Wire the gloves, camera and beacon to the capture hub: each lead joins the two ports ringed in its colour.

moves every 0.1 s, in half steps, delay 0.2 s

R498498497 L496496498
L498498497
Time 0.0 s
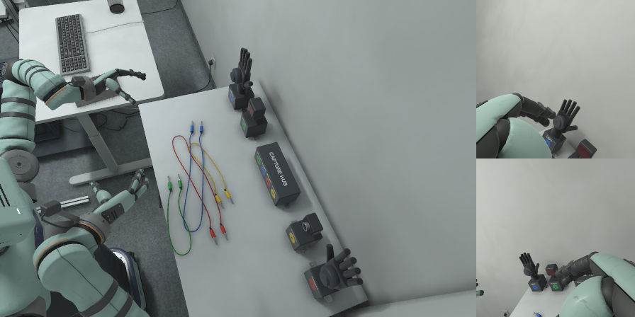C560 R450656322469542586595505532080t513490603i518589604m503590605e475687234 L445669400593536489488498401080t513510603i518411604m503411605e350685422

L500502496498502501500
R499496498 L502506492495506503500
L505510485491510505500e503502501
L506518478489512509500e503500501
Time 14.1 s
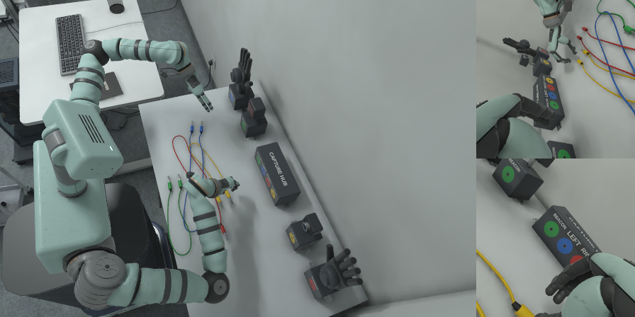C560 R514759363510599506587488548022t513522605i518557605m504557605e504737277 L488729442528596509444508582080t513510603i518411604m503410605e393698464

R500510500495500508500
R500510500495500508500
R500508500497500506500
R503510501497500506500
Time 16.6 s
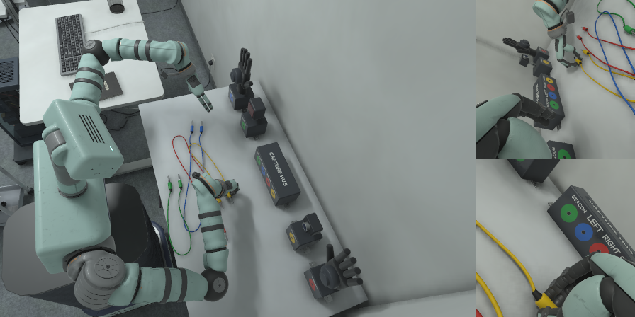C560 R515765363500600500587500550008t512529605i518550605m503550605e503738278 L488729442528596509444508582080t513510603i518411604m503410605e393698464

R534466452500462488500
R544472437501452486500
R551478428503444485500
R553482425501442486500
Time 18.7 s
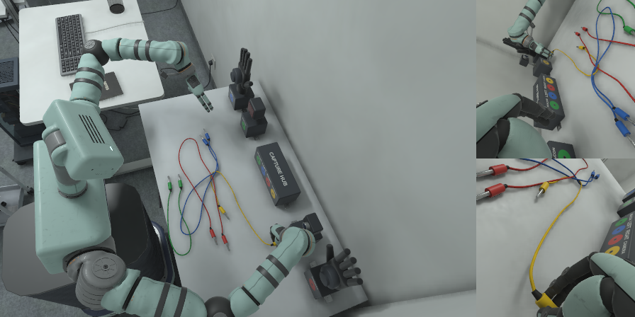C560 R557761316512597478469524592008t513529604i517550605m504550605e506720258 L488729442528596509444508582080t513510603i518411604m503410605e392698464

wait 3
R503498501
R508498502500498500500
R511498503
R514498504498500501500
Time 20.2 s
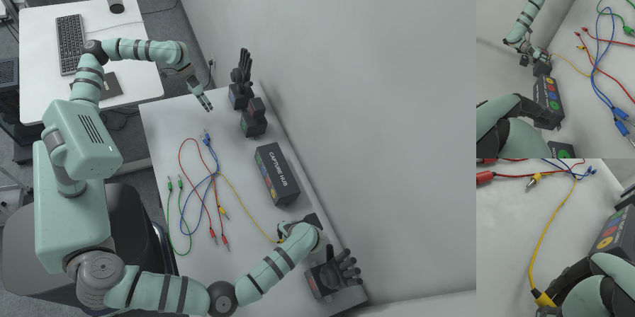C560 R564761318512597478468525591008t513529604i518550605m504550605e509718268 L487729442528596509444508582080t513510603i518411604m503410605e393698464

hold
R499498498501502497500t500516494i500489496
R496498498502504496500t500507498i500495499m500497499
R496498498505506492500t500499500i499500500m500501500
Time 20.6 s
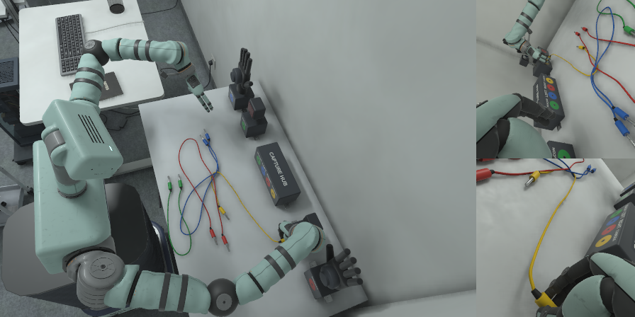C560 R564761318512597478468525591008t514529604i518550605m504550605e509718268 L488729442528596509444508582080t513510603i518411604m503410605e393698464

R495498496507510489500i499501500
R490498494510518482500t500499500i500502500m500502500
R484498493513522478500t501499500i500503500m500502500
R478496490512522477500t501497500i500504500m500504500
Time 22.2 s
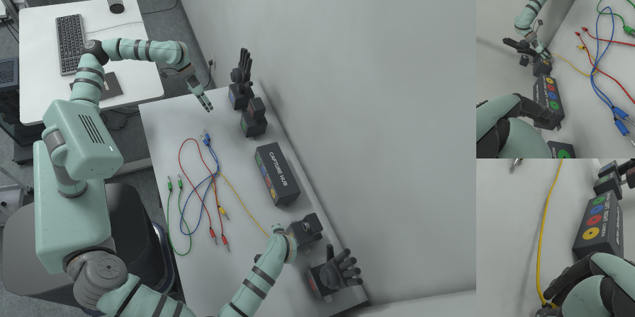C560 R560761317531594485496517598010t513529605i518550606m503554606e501723246 L488729442528596509444508582080t513510603i518411604m503410605e392698464

R503498498t501509497i500494498m500495499
R507498500t502524489i499484492m500489496
R514498504t505536479i498477486m501485494
R522498506t505538476i497475485m501484493
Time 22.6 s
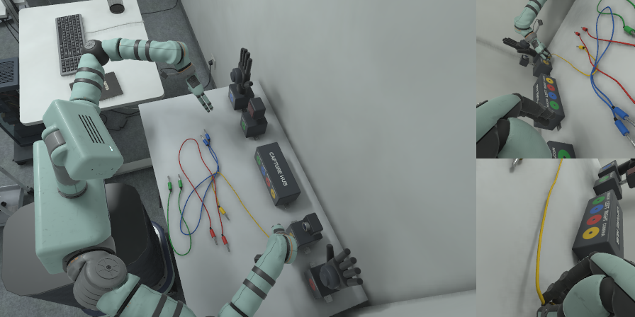C560 R560761316531594485496517598005t513531605i518546606m503554606e502723247 L488729442528596509444508582080t513510603i518411604m503410605e393698464

R526498505
R529500506
hold
R512498500
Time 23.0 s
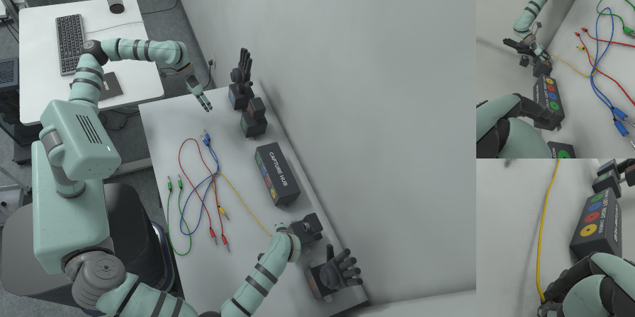C560 R564760318531594485496517598003t514533605i518545605m505552605e503724251 L487729442528596509444508582080t513510603i518411604m503410605e393698464

hold
hold
R508498498i497476486m499486494
R502498496t502528485i498484491m499490496
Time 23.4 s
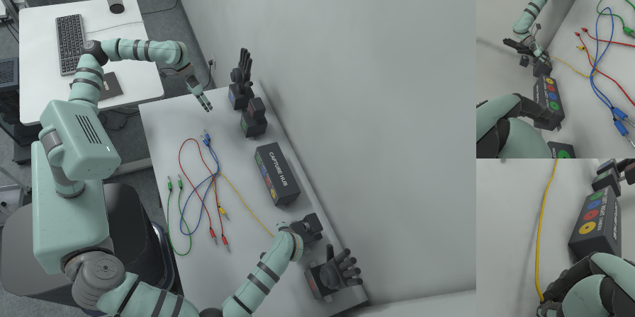C560 R564761318531594485495517598003t515532605i518545605m505552605e503724252 L487729441528596509444508582080t513510603i518411604m503410605e393698464

R500498496t500507496i499500498m499498499
R497496495t499491499i500511500m500504500
R494492494t499489500i500513500m500505500
R491484496t499488500i500512500
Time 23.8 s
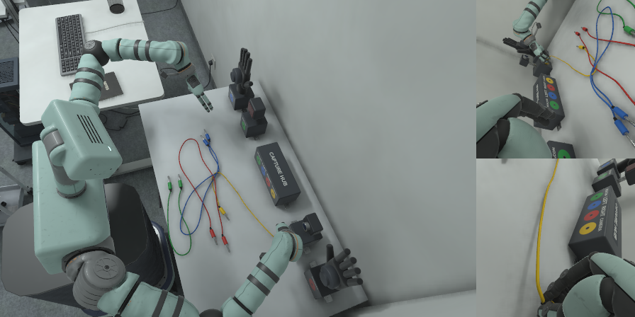C560 R564761318531594485495517598006t513531604i518546605m503553605e503723250 L488729442528596509444508582080t513510603i518411604m503410605e393698464

R482474497t500494500i500505500m500503500
R476466498502502499500t500499500i500500501m500501500
R468464505503508501500m500499500
R457468514503514505500
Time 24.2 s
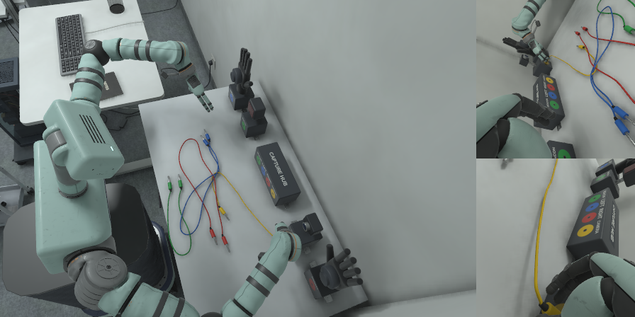C560 R561757317531594485496517598025t513521604i518558605m503558605e502721247 L488729442528596509444508582080t513510603i518411604m503410605e392698464

R441476526505528509500
R426484536509542511500
R417488544513548513500
R414492546515550514500
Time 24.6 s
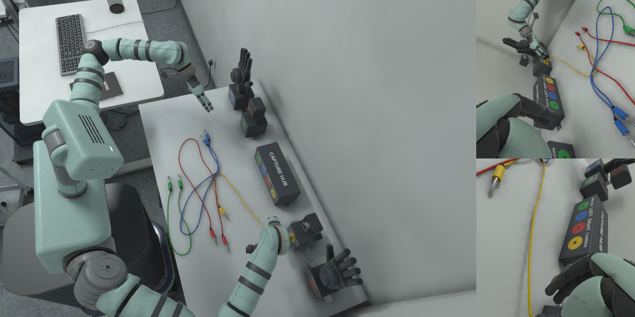C560 R550751322525595483513514598023t513521604i518557606m504557605e502717244 L488729442528596509444508582080t513510603i518411604m503410605e392698464

R414498544521548508500
R416504543526546501500
R418510539532544495500e496540509
R420514538537542492500
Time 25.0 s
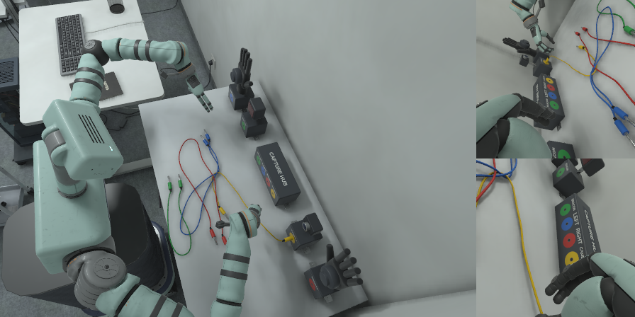C560 R531751333514599490547503588022t513522604i518557606m504557605e502717244 L488729442528596509444508582080t513510603i518411604m503410605e393698464

R424516536538538489500
R429514533533534490500
R445508525525528492500
R465506516518518494500
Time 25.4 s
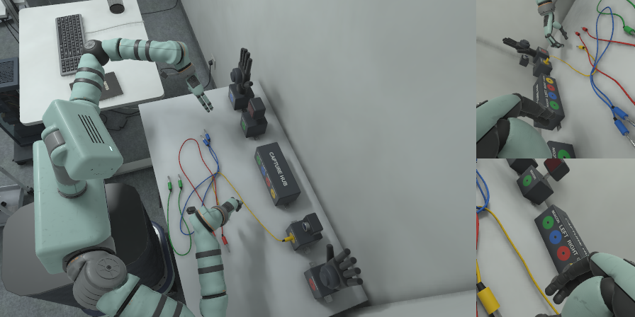C560 R514754342521597511570477567022t513522604i518557606m504557605e500731250 L488729442528596509444508582080t513510603i518411604m503410605e393698464

R482502506510508497500
hold
R499498498
hold
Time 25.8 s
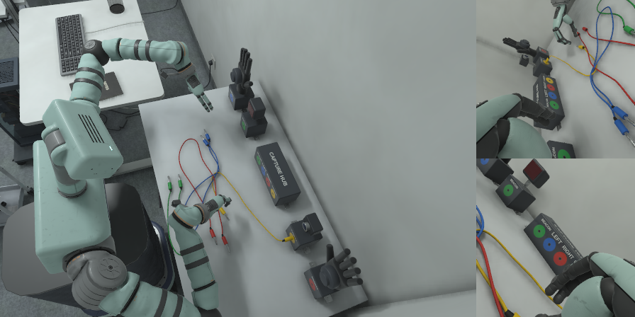C560 R508756346527594519576467556022t513522604i518557606m504557605e499738254 L488729442528596509444508582080t513510603i518411604m503410605e393698464

R501500497499500503500
R507506491493500509500
R515516486489500516500
R528530481480500526500
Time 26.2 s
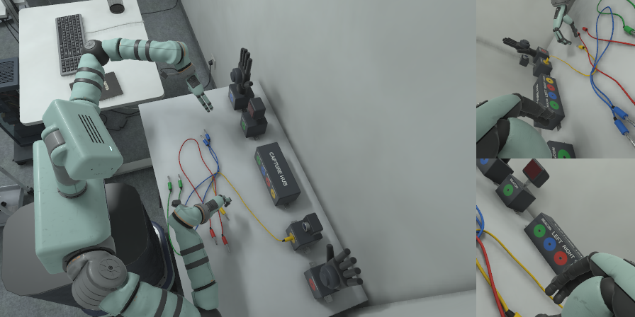C560 R508757345524596517577471556022t513522604i518557606m504557605e499737253 L488729442528596509444508582080t513510603i518411604m503410605e393698464

R534540475475500533500
R527538479481500527500
R516530488489502516500
R506520494495502508500
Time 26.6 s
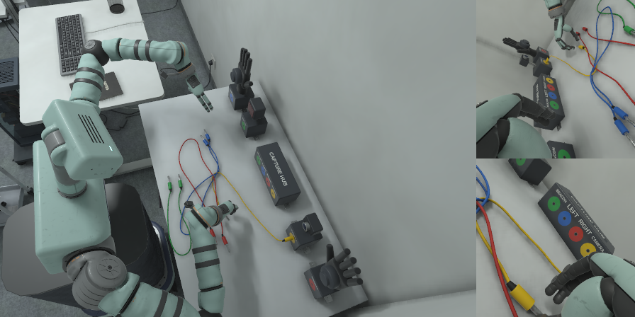C560 R514765340503600502581496559022t513522604i518557606m504557605e500733251 L488729442528596509444508582080t513510603i518411604m503410605e393698464

R498510501
R489504509
R484500516
R481500523
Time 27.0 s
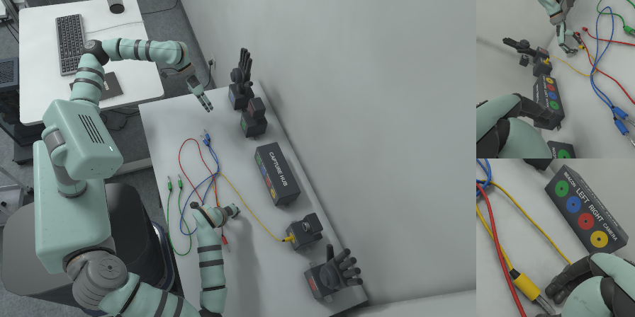C560 R514769341500600500581500558022t513522604i518556606m504557605e500734253 L488729442528596509444508582080t513510603i518411604m503410605e393698464

R481500523
R483500519
R487500513i500502499
R492500507
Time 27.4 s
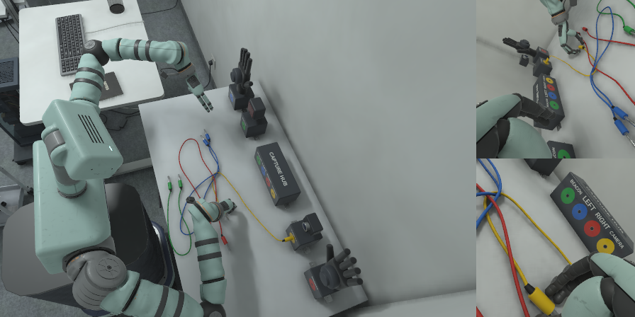C560 R511769346500600500581500558022t513522604i518556605m504557605e502736258 L488729442528596509444508582080t513510603i518411604m503410605e393698464

R497500502i500502500
hold
Rt502507499i500496500m500498500
Rt502514497i500492498m500496499
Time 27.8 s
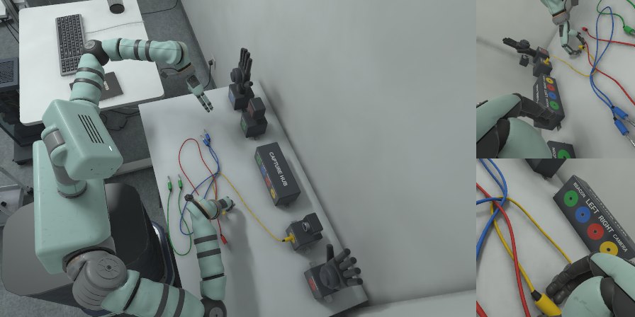C560 R510769347500600500581500558023t511521604i518558605m504557605e502736259 L488729442528596509444508582080t513510603i518411604m503410605e393698464

Rt502516495i500490497m500495498
Rt501513496i500491498m500495499
Rt501512496i499492498m500495499
hold
